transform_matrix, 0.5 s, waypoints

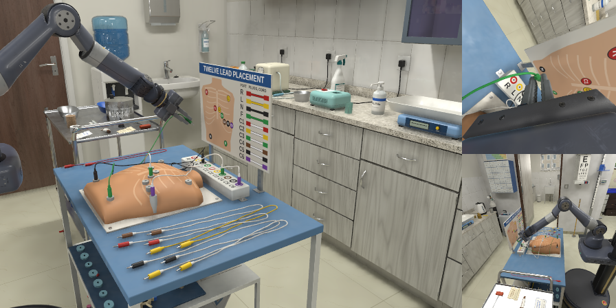R 774 50 195, 75 -8 -66, 64 -18 75, 11. Base. Camera 103 -1300 563, 51 79 -32, 84 -55 -1
matrix: 0.174 0.642 0.747 0.774 0.981 -0.176 -0.078 0.050 0.081 0.746 -0.661 0.195; gripper: 0.011
base: 0.000 0.000 0.000

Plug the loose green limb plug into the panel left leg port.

matrix: 0.546 0.454 0.704 0.773 0.716 -0.689 -0.111 -0.013 0.435 0.565 -0.701 0.194; gripper: 0.000
